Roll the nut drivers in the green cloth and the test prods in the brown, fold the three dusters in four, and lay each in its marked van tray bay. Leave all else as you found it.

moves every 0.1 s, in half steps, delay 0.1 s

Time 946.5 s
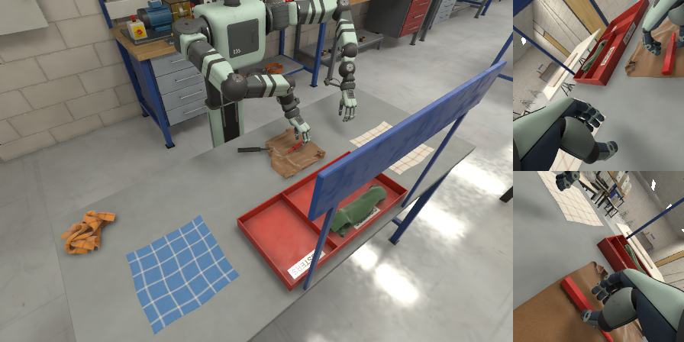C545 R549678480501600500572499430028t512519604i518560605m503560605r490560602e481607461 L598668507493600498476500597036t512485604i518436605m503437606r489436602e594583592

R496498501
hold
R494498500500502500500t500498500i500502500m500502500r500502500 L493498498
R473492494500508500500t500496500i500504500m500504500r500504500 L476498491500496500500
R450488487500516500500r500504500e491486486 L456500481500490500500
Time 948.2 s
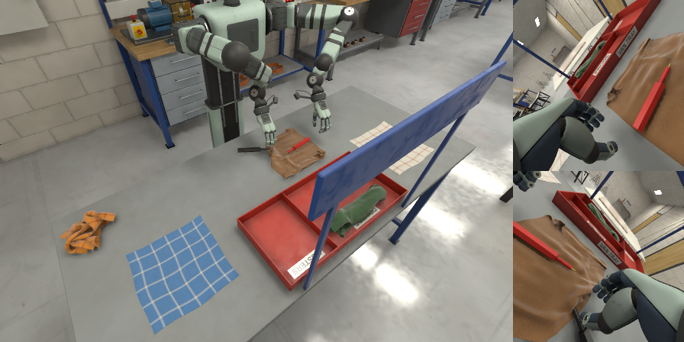C545 R512674471501600500539500408035t512516604i518564605m503564605r490564602e485580460 L567672490497600499455500589036t512485604i518436605m503437606r489436602e593583557

R442506498500516500500e524478528 L448510470501494497500
R441506498500516500500e524480530 L446512471501494497500
R441508498500516500500e521490525 L446512471501492497500
R444506497500514500500 L450510474501492497500
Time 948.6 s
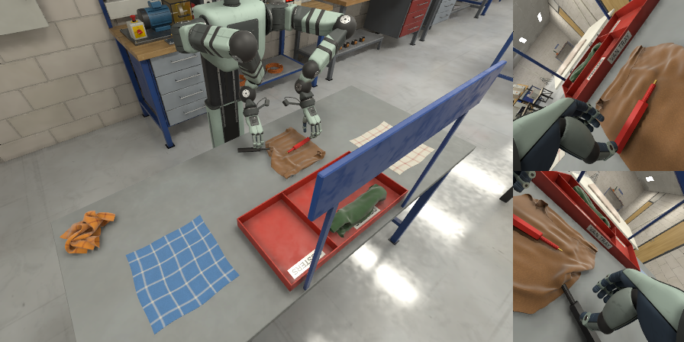C545 R500676471501600500528500404035t512516604i518564605m503564605r490564602e490575467 L556675484499600500450500587036t512485604i518436605m503437606r489436602e587586540

R466504498500508500500 L470504485
L488502495
hold
R501498504
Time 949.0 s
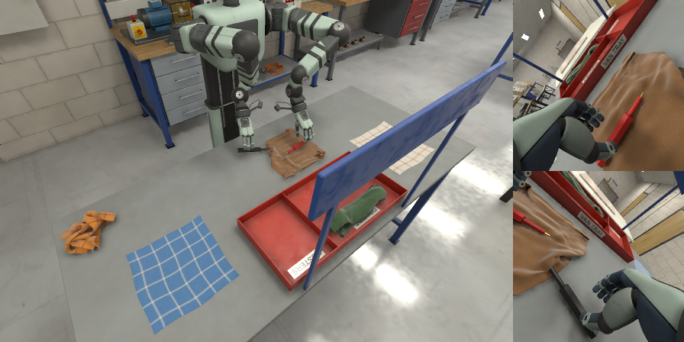C545 R492677470501600500521500402035t512516604i518564605m503564605r490564602e492576469 L549677480500600500447500585036t512485604i518436605m503437606r489436602e580589530

L499498503
hold
R496502501 L496500501500498500500
R497506503500498500500 L498504501500496500500
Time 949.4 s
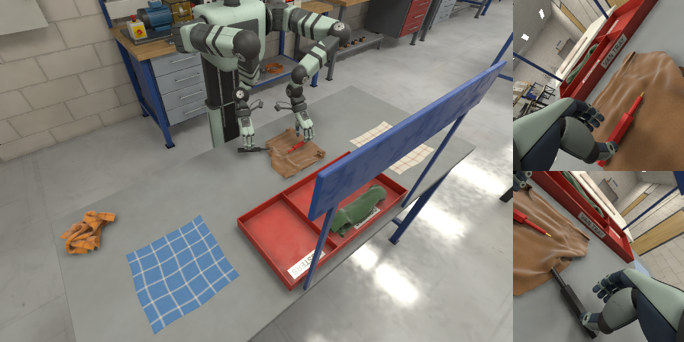C545 R492677470501600500521500402035t512516604i518564605m503564605r490564602e492576469 L550677480500600500447500585036t512485604i518436605m503437606r489436602e580589530

R499510503 L499508503500494500500
R499510503501498502500 L499510503500494500500
R497510505501496502500 L499512503500494500500
R497510505 L501510502499494498500
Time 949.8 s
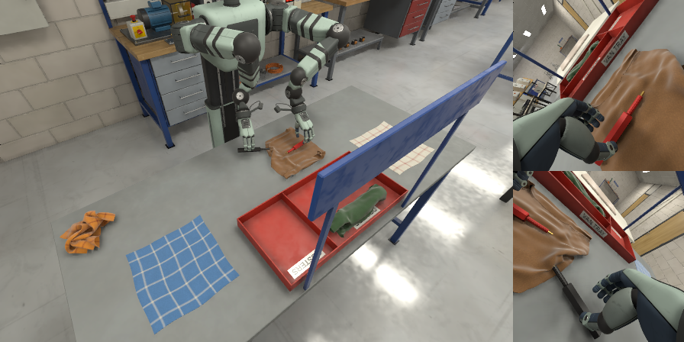C545 R492679470500600500522500403035t512516604i518564605m503564605r490564602e492577469 L550678480500600500444500583036t512485604i518436605m503437606r489436602e579590529

R499510503498498501500 L501510502499494498500
R499510503498496501500 L499510503500494500500
R497510503 L499510503500494500500
R497510503 L498510501
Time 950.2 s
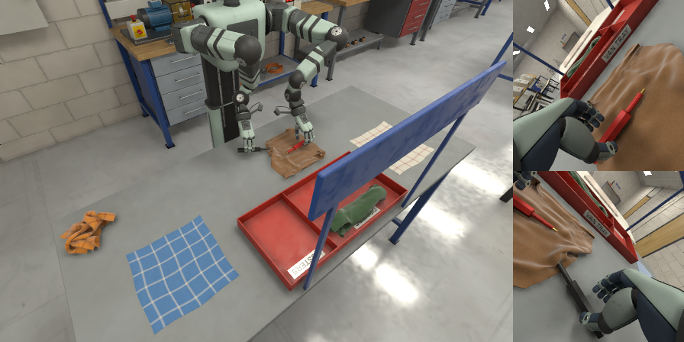C545 R492681471499600500525500403035t512516604i518564605m503564605r490564602e493580469 L550681480500600500440500580036t512485604i518436605m503437606r489436602e578592528

R499512503 L498510501
R499512503 L498508501
R498510501 L499508503
R496506501 L499506503
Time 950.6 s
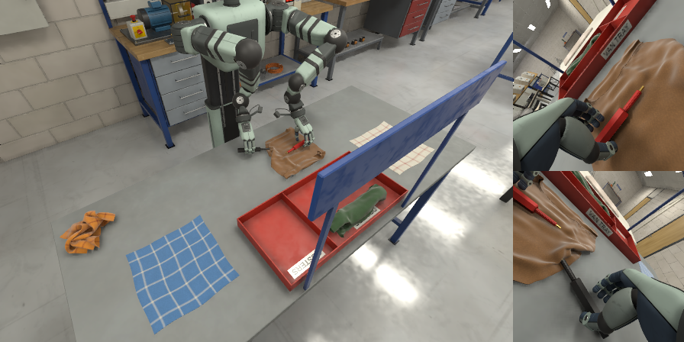C545 R492684471499600500525500403035t512516604i518564605m503564605r490564602e493583470 L550684480500600500439500579036t512485604i518436605m503437606r489436602e578594528

hold
hold
Rt500501500i500499500 Lm500501499r500501500
Rt500505500i500496500m500496500r500496500 Lt500496500i500504500m500505499r500504500
Rt500506500i500495500m500495500r500495500 Lt500495500m500505500r500505500
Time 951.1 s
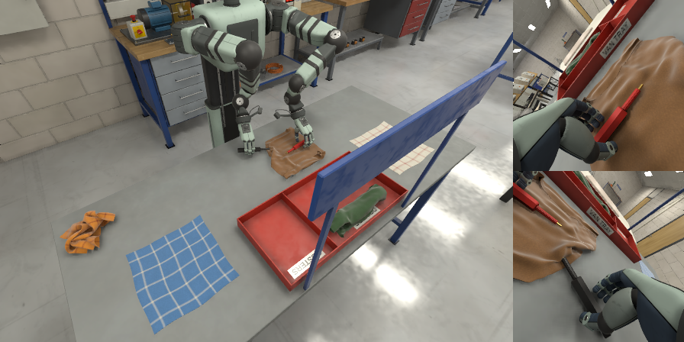C545 R492685471499600500525500403033t512517604i518562605m503563605r490563602e493583470 L550684480500600500439500579034t512484604i518437605m503438605r489437602e578594528

Ri500495500 Li500504500m500504500r500505500
Rt500504500i500495500m500495500r500495500 Lt500496500i500504500m500504500r500505500
Rt500504500i500495500m500495500r500495500 Lt500497500i500504500m500505500r500505500
Ri500495500m500495500r500495500 Lt500497500i500504500r500505500
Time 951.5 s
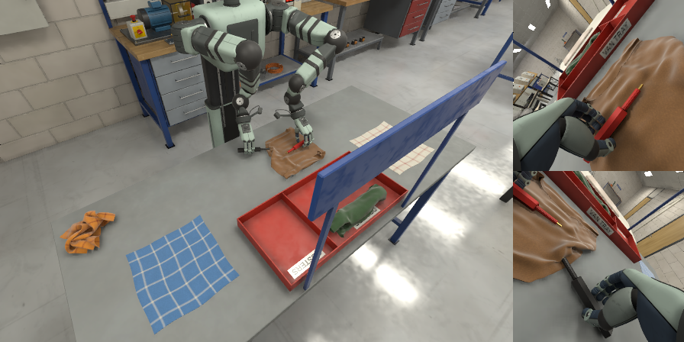C545 R492685471499600500525500403022t512522604i518557605m503557605r490558602e493583470 L550684480500600500439500579025t513480604i518442605m503443605r489443602e578594528

Rt500504500i500495500m500495500r500495500 Lt500497500i500504500m500505500r500505500
Rt500499500i500499500m500495500r500495500 Lt500497500i500504500m500505500r500505500
Rm500495500r500495500 Lt500496500i500504500m500505500r500505500
Rm500495500r500495500 Lt500501500i500505500m500499500r500505500
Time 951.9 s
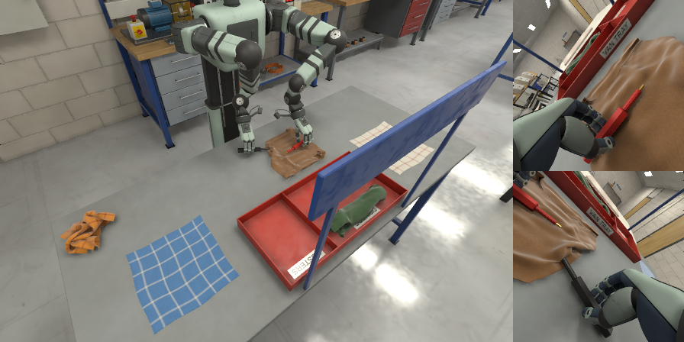C545 R492685471499600500525500403018t512523605i518554606m503552605r490552602e493583470 L550684480500600500439500579018t513477604i518446605m503448606r489449602e578594528

Rt501508498i500495498m500500499r500496500 Lt500498500i500501500m500501500
Rt501511497i500494498 Lt501490497i500504498m500503498
Rt501510498i500495499 Lt502482495i499507497m500506498r500502499
Rm500499499 Lt501487496i499505498m500504498
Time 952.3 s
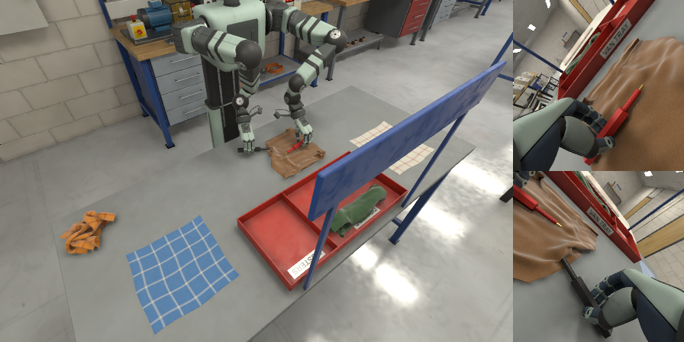C545 R492685471499600500525500403015t513524604i518553605m503551605r490547602e493583470 L550684480500600500439500579016t513477604i518448605m503449605r489452603e578594528

Rt500507499 L498500501t500494498i500502499m500502499
Rr500499499
Lt500494499
Lr501501500
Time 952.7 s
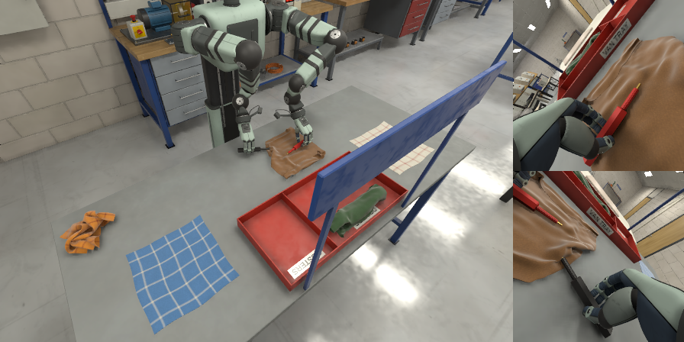C545 R492685471499600500525500403015t513524605i518553605m503551604r490547602e493583470 L550684480500600500439500579016t513476604i518448605m503449605r489452602e578594528

hold
hold
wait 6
L496502501
hold
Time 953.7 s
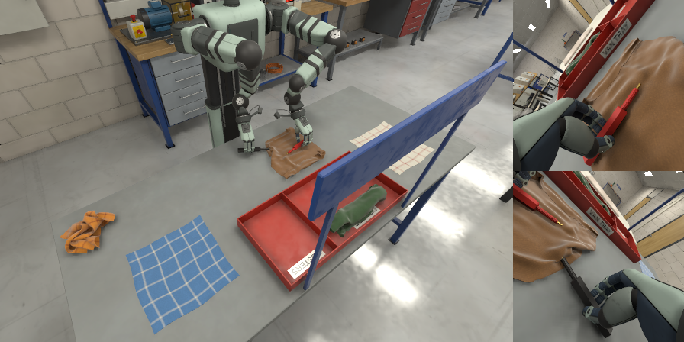C545 R492685471499600500525500403015t513524605i518553605m503551604r490547601e493583470 L550684480500600500439500579015t513476604i518447605m503449605r490452602e578594528

Ri499495498m501499500r500501500 L498504501t499494499i500503500
hold
hold
hold
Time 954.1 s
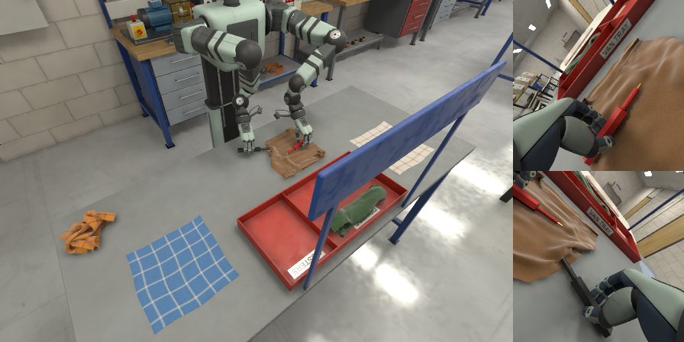C545 R492685471499600500525500403015t513525605i517553605m504551605r490548601e493583470 L550685480500600500439501579016t513476605i518447605m503449605r490452602e577594528

hold
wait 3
R495498504
R490498508501498497500
R488498508
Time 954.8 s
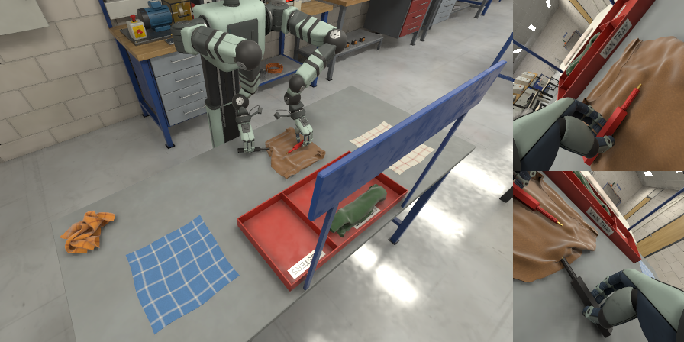C545 R492684471499600500525500403015t513525605i517553605m504551605r490548601e493583470 L550684480500600500439501579016t513476605i518447605m503449605r490452602e578594528

R488498508
R490498508
R490496508
R488498508500498500500
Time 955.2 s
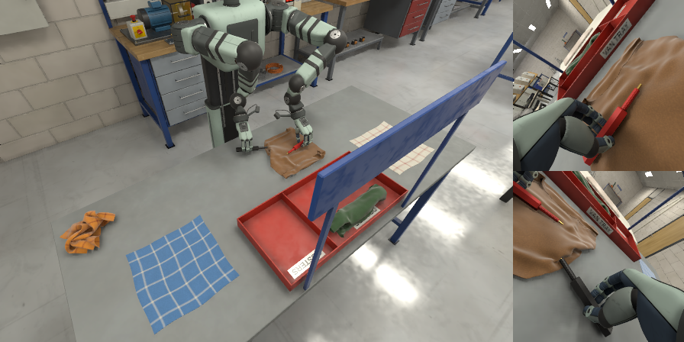C545 R490684473500600500526500403014t513525604i517553605m504551605r490548602e494584471 L550684480500600500439501579016t513476605i518447605m503449605r490452602e578594528

R488498508
R487498506
R487498506500498500500
R487500506
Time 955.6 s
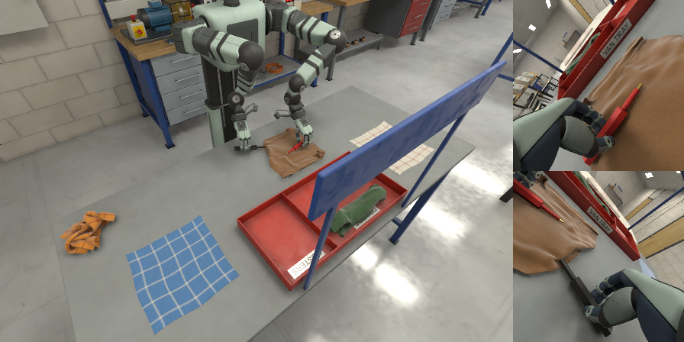C545 R487684474500600500527500404013t513526604i517552605m504551605r490548602e495586472 L550684480500600500439501579016t513477605i518447605m503449605r490452602e578594528

R488500508500498500500
R488500508 Lt499493498m501501500r500502499
R487500506500498500500
R487500506
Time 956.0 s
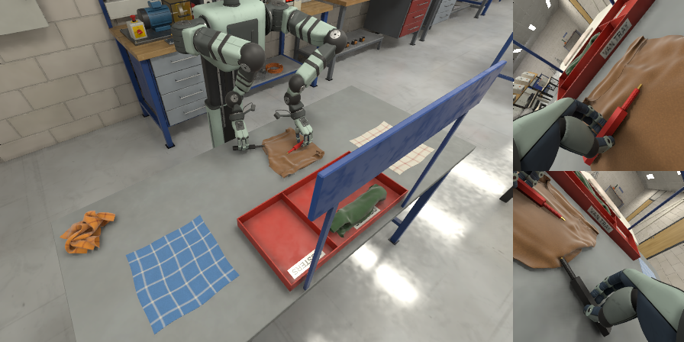C545 R486684475500600500528500404012t513527604i517552605m504551605r490548602e496587474 L550684480500600500439501579016t513477605i518448605m503449605r490452602e578594528

R487500506500498500500 L497504503
R490500508e509502516
R492500507
hold
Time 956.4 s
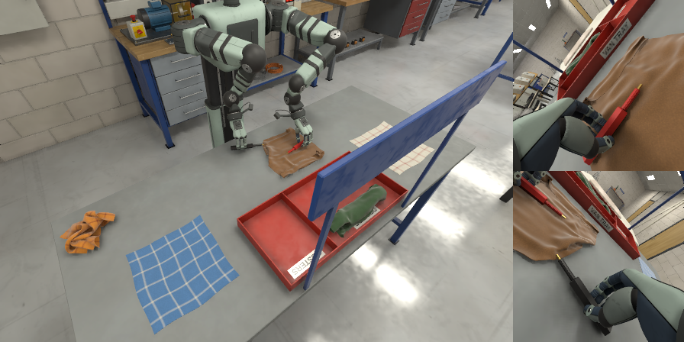C545 R483684476500600501529500404012t513527604i517552605m504551605r490548602e498588476 L550685480500600500439501579016t512476604i518447605m504448605r490452602e578594528

R496500501
hold
hold
R496498499500498500500
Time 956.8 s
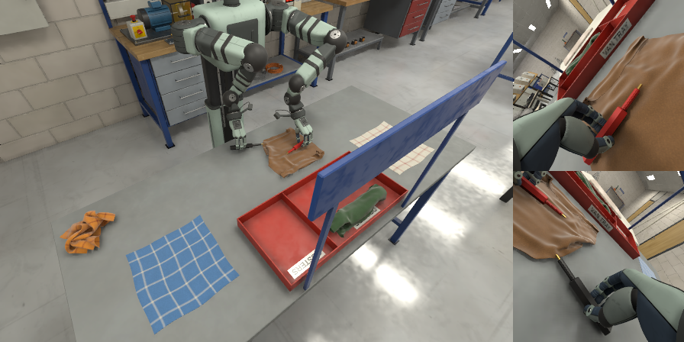C545 R483684476500600501529500404012t513527604i517552605m504551605r490548602e498589477 L550685480500600500439501579016t512476604i518447605m504448605r490452602e577594528

R492500496500496500500
R489500493500496500500
R487500494500496500500t499505499i501496500m499498500
R489500493500494500500
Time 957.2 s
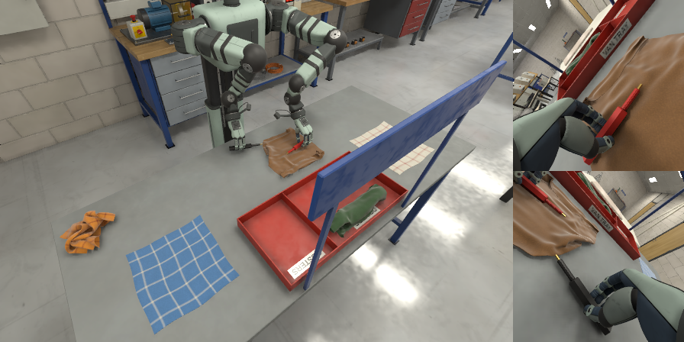C545 R481684475500600501532500405012t512527604i517552605m504551605r490548602e497589476 L550685480500600500439501579016t513476604i518447605m504448605r490452602e578594528

R490500495500494500500
R490500495498496501500t500506498
R487500494500496500500
R487500494500494500500
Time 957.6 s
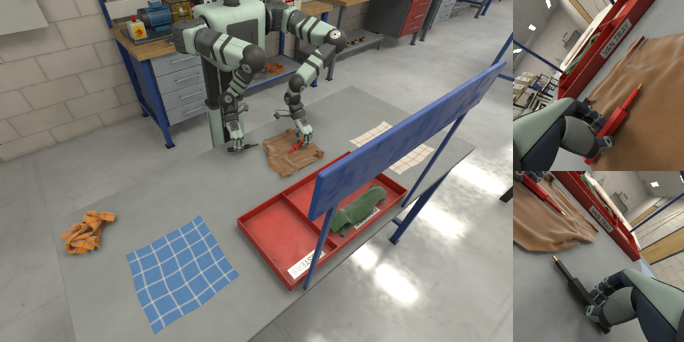C545 R480684473500600500536500407011t512527604i518551605m503550605r490548602e497589475 L550685480500600500439501579016t513476604i518447605m504448605r490452602e578594528

R489502493499494498500
R490502495499494498500t500507499i499495499m500497500
R490500495500496500500
R489500493500496500500
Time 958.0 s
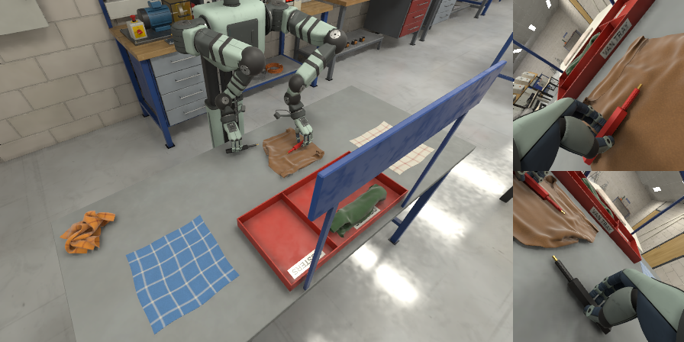C545 R478684472500600500540500408011t512526604i518550605m503550606r490548602e496590474 L550684480500600500439501579016t513476604i518447605m504448605r490452602e578594528

R487502494500496500500
R487502494500496500500
R499500503500500500500
hold
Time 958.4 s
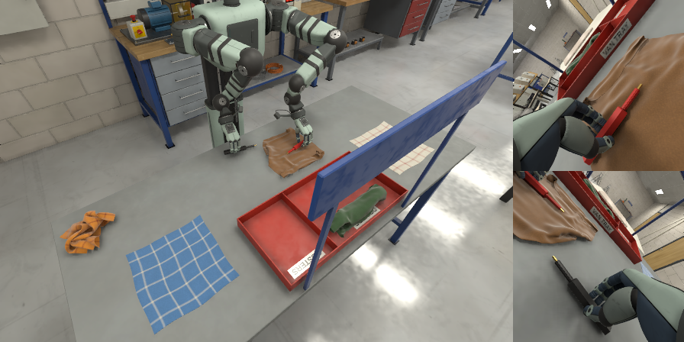C545 R477684470500600500542500409011t512526605i518550606m503550606r490548602e495590472 L550685480501600500439501579016t512476604i518447605m504448605r490452602e578594528

Lt501493499
hold
hold
hold
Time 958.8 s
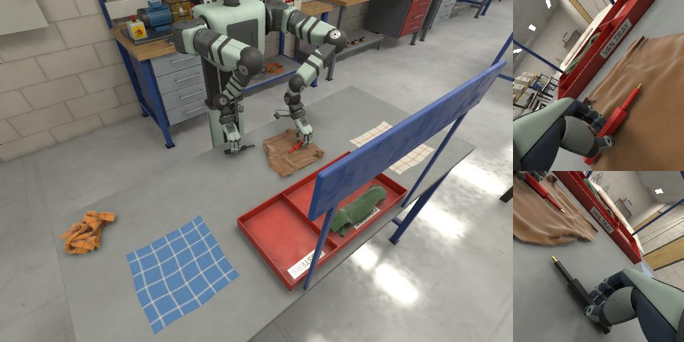C545 R477684471500600500541500409011t512526605i518550606m503550606r490548602e495590472 L550685480500600500439501579016t513476605i518447605m504448605r490452602e578594528

Rt501506498i500497499
R499502503t500503499i500499499m500499499
Rt500499500i500501500m500501500
Rr500501500
Rt500499500i500501500m500501500r500502500
Rt500499500i500501500m500502500
Rt500498500i500503500m500503500r500503500
Rt501494500i500507500m500508500r500507500
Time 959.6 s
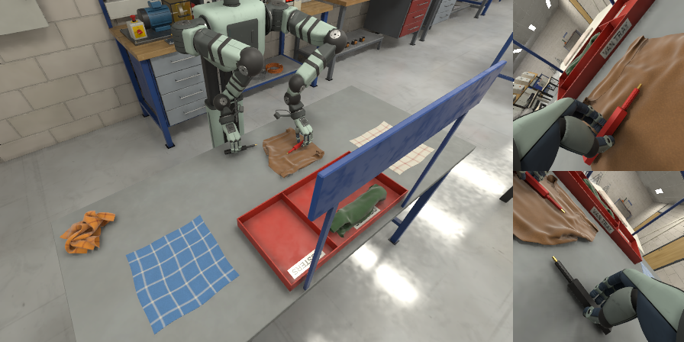C545 R477684471500600500541500409015t511524605i518552605m503552606r490550602e495590472 L550685480500600500439501579016t513476605i518447605m504448605r490452602e578594528

Rt501491500i500509500m500508500r500509500
Rt501495500i500506500r500508501
Rt500499500i500502500m501503500
Rm501501500
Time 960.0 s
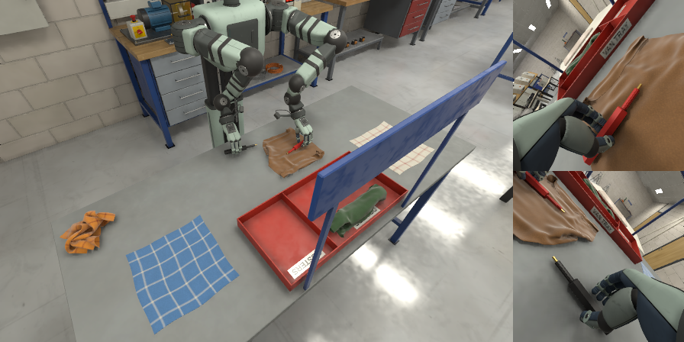C545 R477684471500600500541500409029t512518605i518560605m503560606r489560602e495590472 L550684480500600500439501579016t513476605i518447605m504448605r490452602e578594528

hold
Rt500501500
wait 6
R497500503
hold
hold
R491496492500496500500
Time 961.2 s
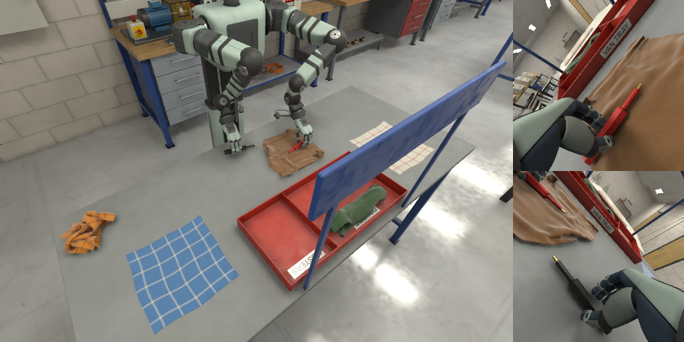C545 R477684471500600500541500409028t512519605i518560605m504560606r489560602e495590473 L550684480500600500439501579016t513476605i518447605m504448605r490452602e578594528

R486492482500490500500
R484490476500486500500
R484492476500486500500
R486494482500490500500e448436450
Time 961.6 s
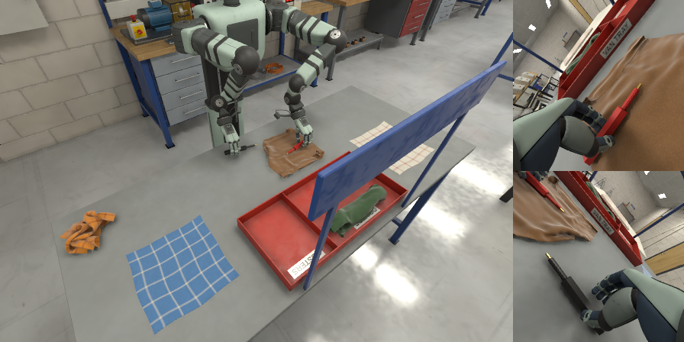C545 R475683467500600500547500412028t512519605i518560605m504560606r489560602e490586466 L550684480500600500439501579016t513476605i518447605m504448605r490452602e578594528

R491494490500492500500e460446469 Le501506502
R491496497501492502500e481454487
R494494496501492502500e506462511
R496496495502492499500e523478524 Le497502499
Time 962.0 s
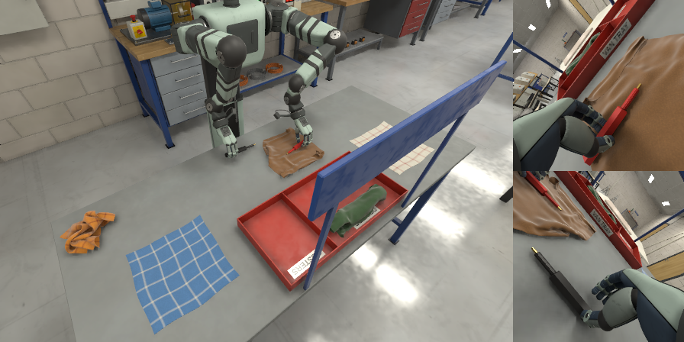C545 R472682463499600500553500415028t512519605i518560605m504560606r489560602e482573459 L550684480500600500439501579016t513476605i518447605m504448605r490452602e578595528

R498494492502492499500e528494527
R499494490502492499500e521510519
R498494488501492497500e505520503
R496492482499490498500e479520475 Lt499494498i500504499m499502500r500501499
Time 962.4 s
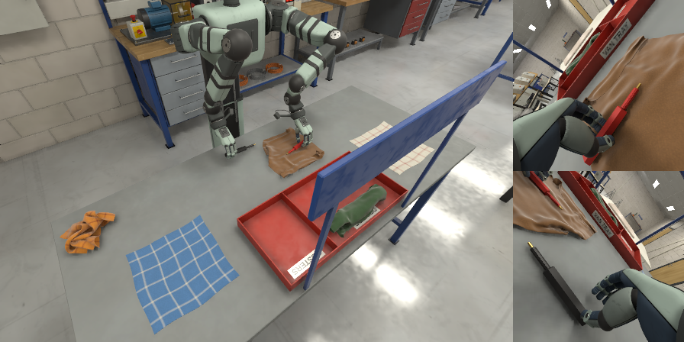C545 R472681460499600500558501418028t512519605i518560605m504560606r489560602e486574462 L550684480500600500439501579016t513476605i518447605m504448605r490452602e578594528

R490492476499488498500e454510460
R488492475499488498500e449502460
R488490475499486498500
R488490477500486500500
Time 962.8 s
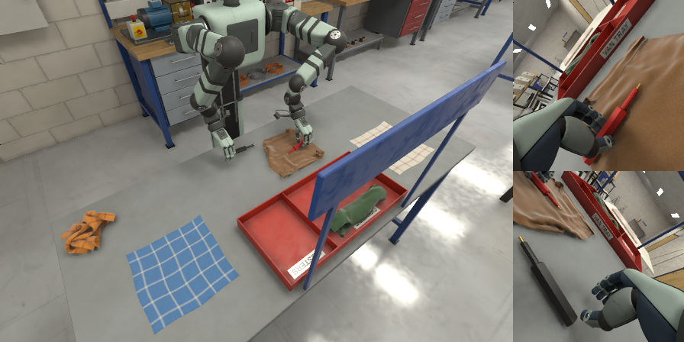C545 R470679455500600499565500424028t512519605i518560605m504560606r489560602e476575454 L550685480500600500439500579016t513476604i518447605m503448606r489451602e578595528

R493490479500486500500
R517492493500488500500
R539496509500492500500
R552496517500494500500 Lr500501500
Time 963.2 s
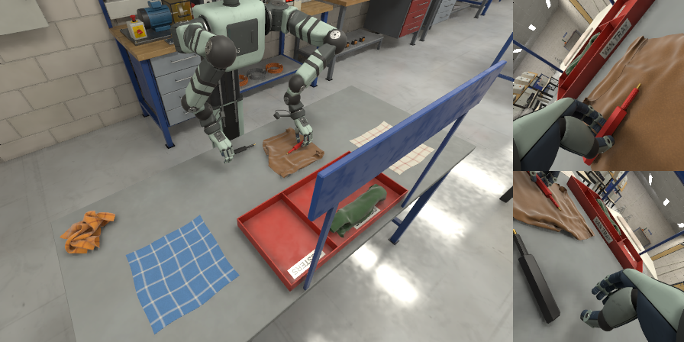C545 R470677451500600500571500430028t512519605i518560605m504560606r489560602e475573454 L550685480501600500439501579016t513476604i518447605m503448606r489451602e578595528

R552496517499494498500e546476544 L499504504
R552496517499494498500e534470539
R551496515500492500500e524466534
R551496515500492500500e519466532
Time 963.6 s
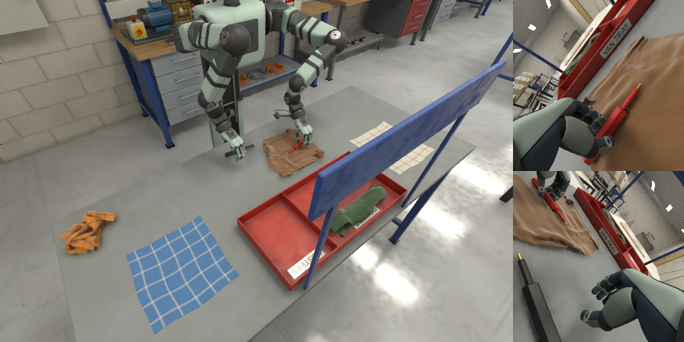C545 R483677455500600500575499434028t512519605i518560605m504560606r489560602e486566465 L550685480500600500439500579016t513476604i518447605m503448606r489451602e578595528

R551496515500494500500e516470529
R549496516500494500500e509474522
R551496515500494500500e506478517
R551496515500494500500e502482512
